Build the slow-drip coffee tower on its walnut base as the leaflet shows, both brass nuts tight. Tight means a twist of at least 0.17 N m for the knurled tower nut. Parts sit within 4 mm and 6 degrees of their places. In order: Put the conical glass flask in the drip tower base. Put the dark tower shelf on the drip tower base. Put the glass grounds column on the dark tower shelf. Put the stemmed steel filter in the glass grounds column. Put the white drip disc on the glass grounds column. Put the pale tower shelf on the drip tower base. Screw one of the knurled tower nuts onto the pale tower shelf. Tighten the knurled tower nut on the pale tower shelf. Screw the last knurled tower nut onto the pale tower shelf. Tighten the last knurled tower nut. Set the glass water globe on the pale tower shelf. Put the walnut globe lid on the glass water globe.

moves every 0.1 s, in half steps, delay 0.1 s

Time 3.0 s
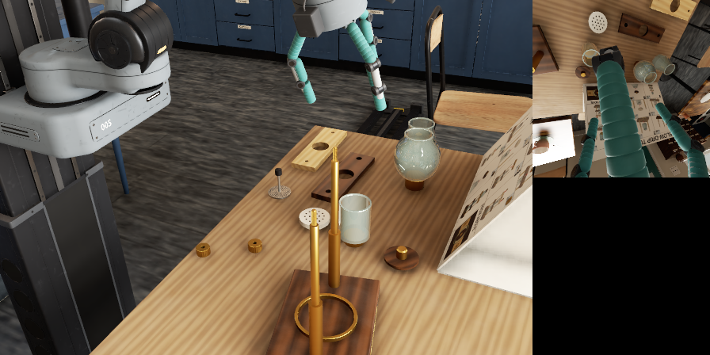C531 R533587462528594518458496591128e461495465

hold
R500500500493474496500
R500500500481432489500
R500500500473406482500
R500500500472398481500
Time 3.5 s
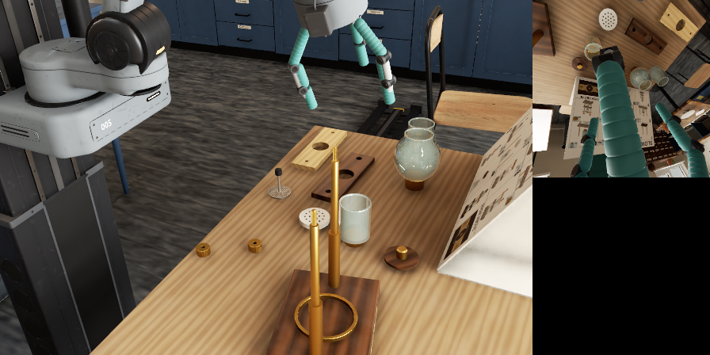C531 R533588462528595517431507572128e461495464

R500500500472398481500
R501500498472398481500
R501500498472400481500
R498500499472400481500
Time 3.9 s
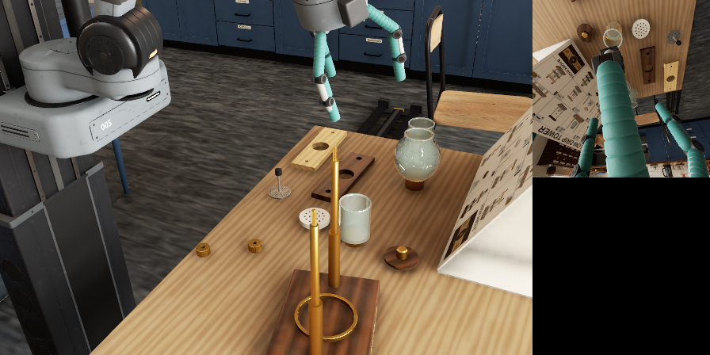C531 R533588462528594517404528501128e460495461

R498500499472400481500
R500500500472400481500
R502500501473400482500
R500500500472398484500
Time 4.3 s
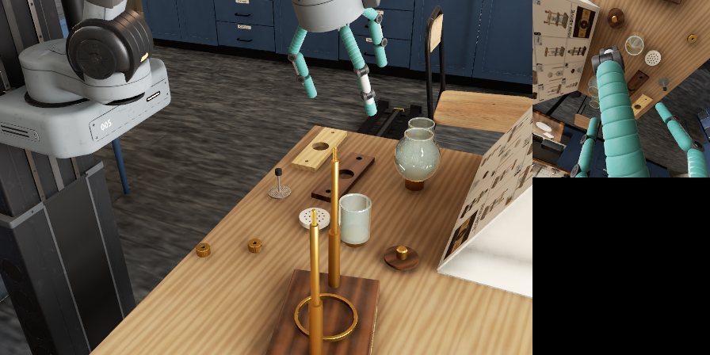C531 R533588462529594517437532430128e458495458

R498500499470398482500
R500500500472400481500
R500500500472400481500
R500500500472400481500
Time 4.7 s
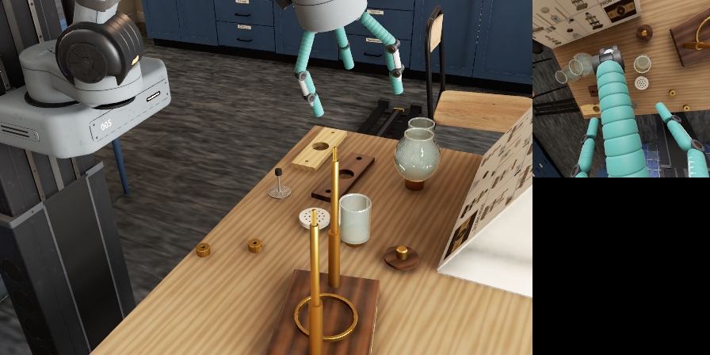C531 R533588462528594517509515402128e458496455

R500500500470400482500
R500500500470400482500
R505504507478424486500
R510510516488462492500
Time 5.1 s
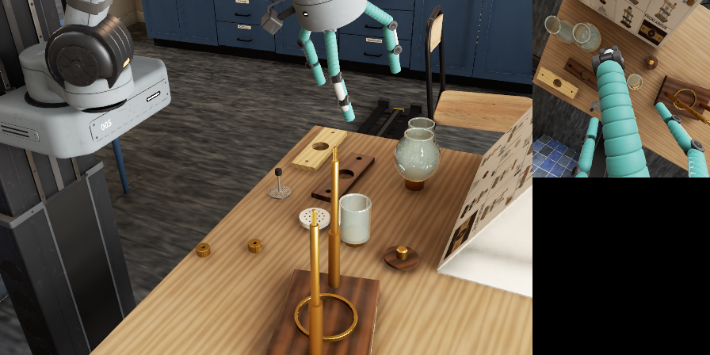C531 R533588462529594517574490433128e457497453

R520520535490482494500
R530532554485480493500
R536538568482476490500
R541540572482474487479
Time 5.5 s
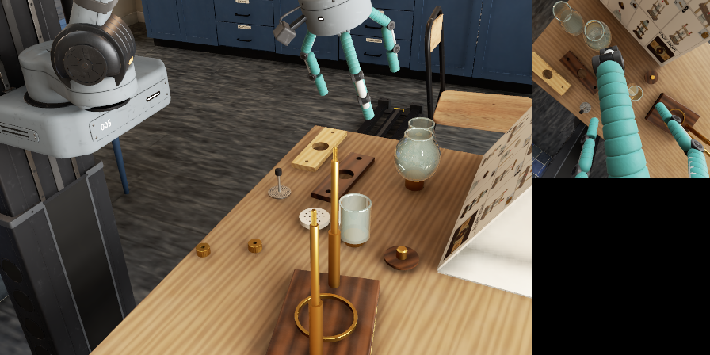C531 R538593471531594513584480450128e461498457

R541538572482472484500
R541540575483470486500
R541542578485470487500
R546542579486468488500
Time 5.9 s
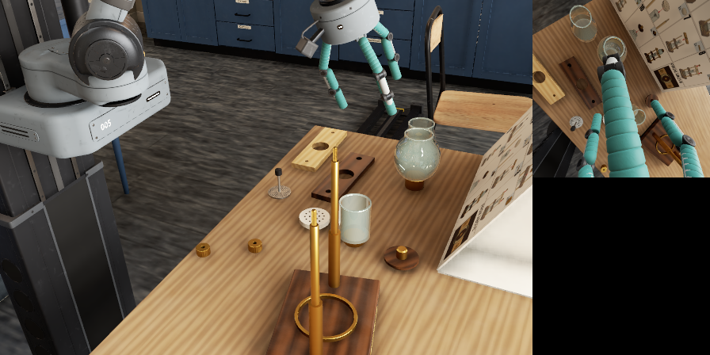C531 R547602487537592508590466473108e470501467

R547544577488468492500
R550548577491466495500
R553548577491466498500
R553550577490464499500
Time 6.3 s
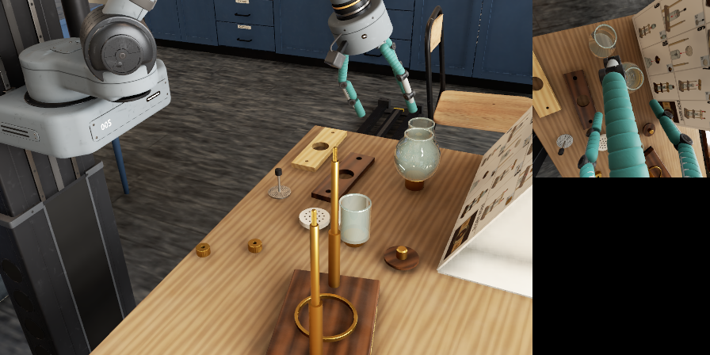C531 R557612503539591510592461499107e482508479

R548550576490466499500
R545548570490468499500
R535540554490476499500
R524530531496486499500
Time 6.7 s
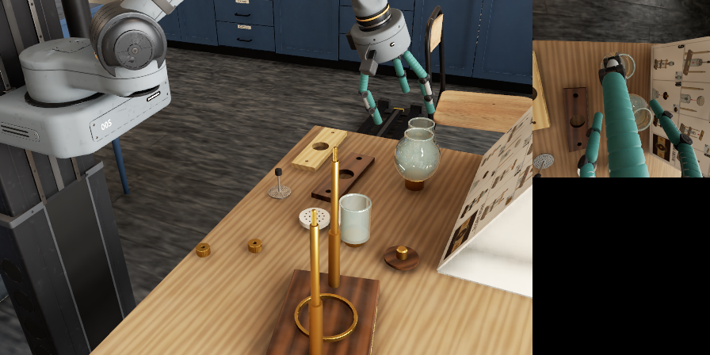C531 R567623520535593512589463525107e495519490

R512518513
R506506500500500497500
hold
R500500500500500500500
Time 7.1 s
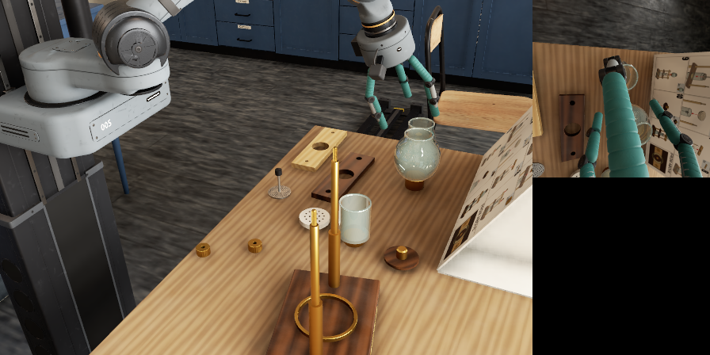C531 R570626522536593511588462529107e499524494

hold
hold
R500500500
R500510503
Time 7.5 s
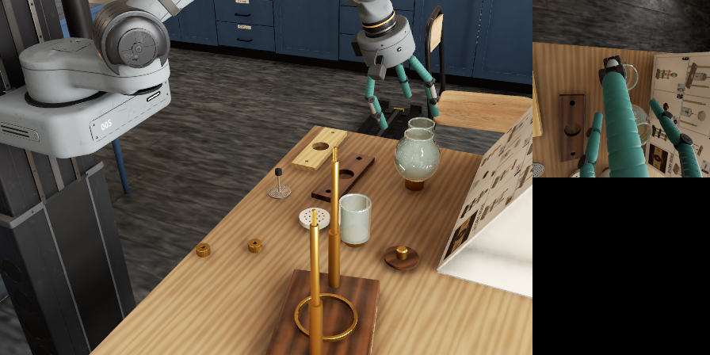C531 R570626522535593512588463529107e499524494

R503522505
R509536505
R516548506
R519552508
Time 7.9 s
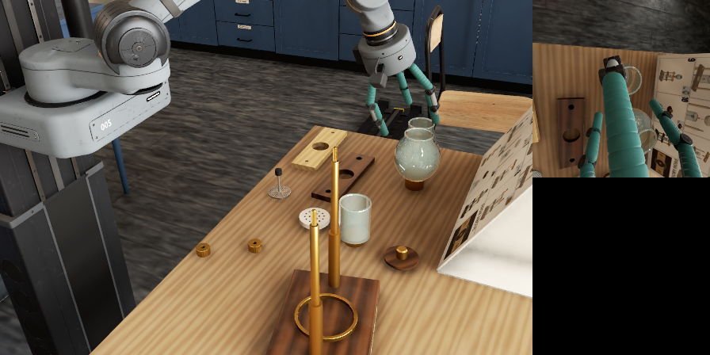C531 R571632523535593511588463529107e501527495

R519552508
R519548506
R515544505
R512532505
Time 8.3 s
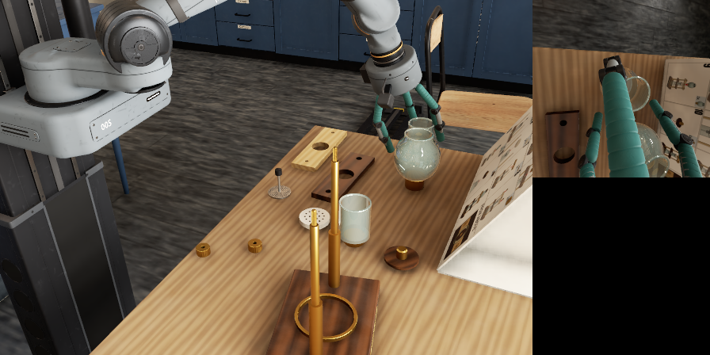C531 R575643525535593511588463529107e506536498

R509518502
R504508501
hold
hold
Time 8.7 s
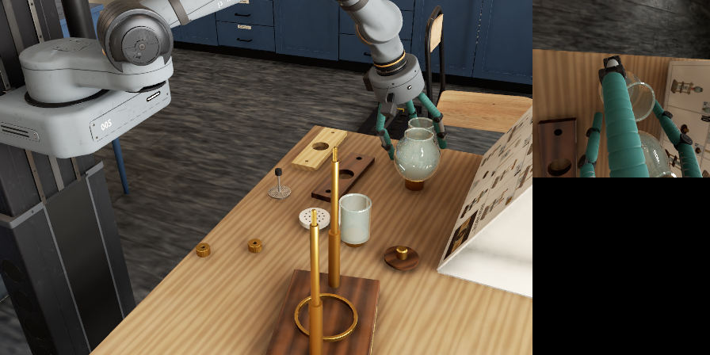C531 R577647525535593512588463529107e508541499

R498500499500500500460
hold
R500500500
hold
hold
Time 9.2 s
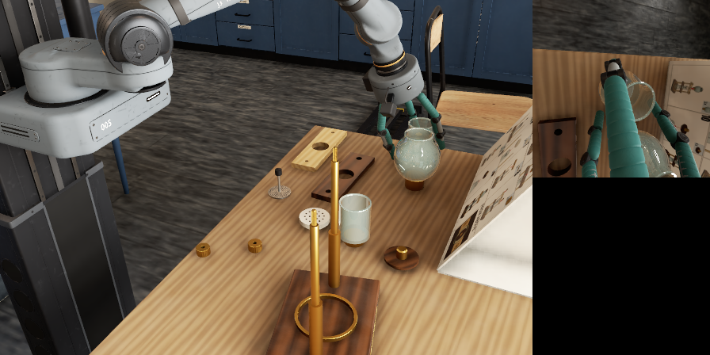C531 R576646525536593512588463529096e508541499

hold
hold
hold
hold
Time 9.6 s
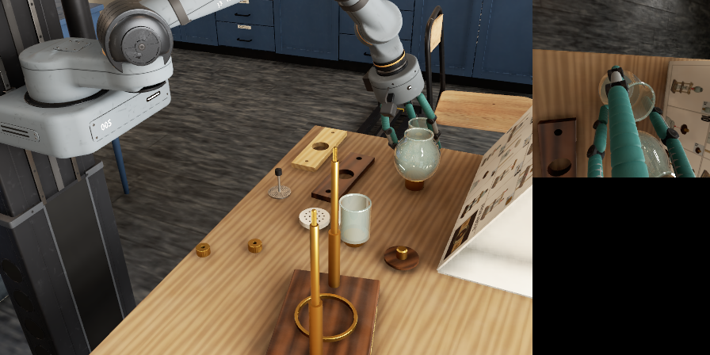C531 R577647525536593512588463529076e508541499

hold
hold
hold
R500488500
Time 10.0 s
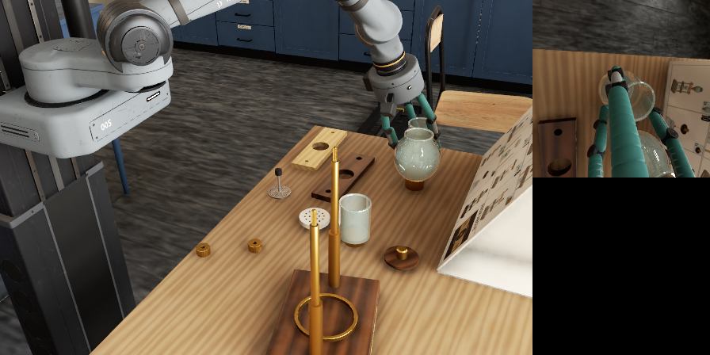C531 R576647525535593511588463529075e508541499

R501472498
R507448495
R512430489500502500500
R517412480500504500500
